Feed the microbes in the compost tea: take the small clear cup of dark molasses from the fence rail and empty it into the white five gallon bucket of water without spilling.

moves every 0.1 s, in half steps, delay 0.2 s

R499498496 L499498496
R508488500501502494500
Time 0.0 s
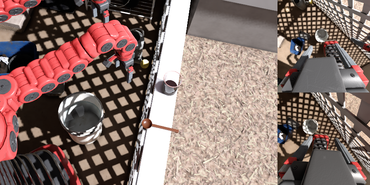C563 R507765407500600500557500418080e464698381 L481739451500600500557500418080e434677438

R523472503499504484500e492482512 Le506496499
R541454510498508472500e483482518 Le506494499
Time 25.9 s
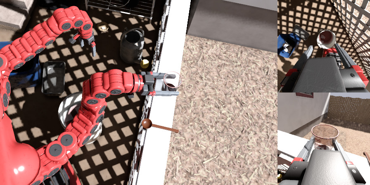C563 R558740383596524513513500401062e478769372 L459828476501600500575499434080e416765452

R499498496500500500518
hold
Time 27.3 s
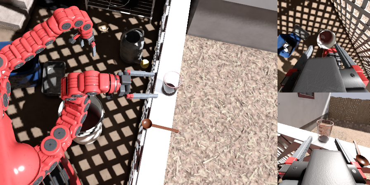C563 R533737380596524513514500401080e456766381 L459828476501600500575499434080e416765452

R474496491
hold
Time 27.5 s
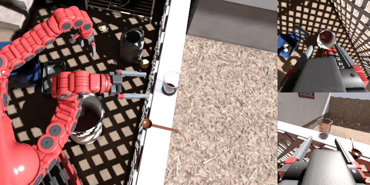C563 R527736379596524513514500401080e450765383 L459828476501600500575499434080e416765452

hold
hold
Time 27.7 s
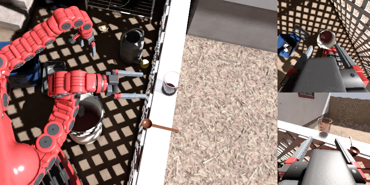C563 R527736379596524513513500401080e449764383 L459828476501600500575499434080e416765452

R497498497
hold
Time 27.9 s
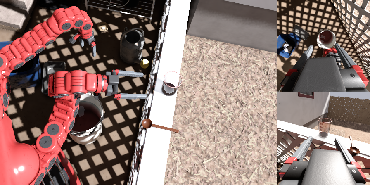C563 R527736379596524513513500401080e449764383 L459828476501600500575499434080e416765452

hold
hold
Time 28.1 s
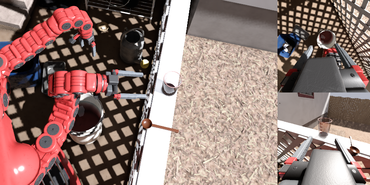C563 R526736379596524513513500401080e449764383 L459828476501600500575499434080e416765452

hold
hold
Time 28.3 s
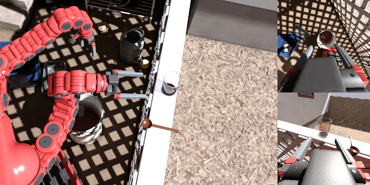C563 R526736379596524513513500401080e449764383 L459828476501600500575499434080e416765452

hold
hold
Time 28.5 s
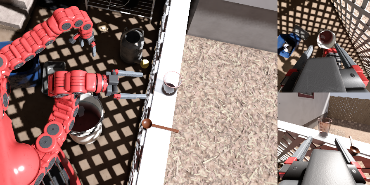C563 R526736379596524513513500401080e449764383 L459828476501600500575499434080e416765452

hold
hold
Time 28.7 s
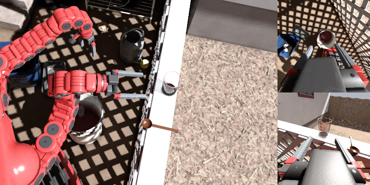C563 R526736379596524513513500401080e449764383 L459828476501600500575499434080e416765452

hold
hold
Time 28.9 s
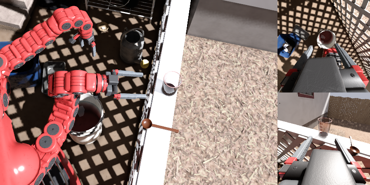C563 R526736379596524513513500401080e449764383 L459828476501600500575499434080e416765452

hold
hold
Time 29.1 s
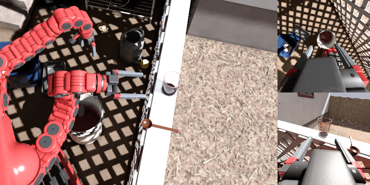C563 R526736379596524513513500401080e449764383 L459828476501600500575499434080e416765452

done
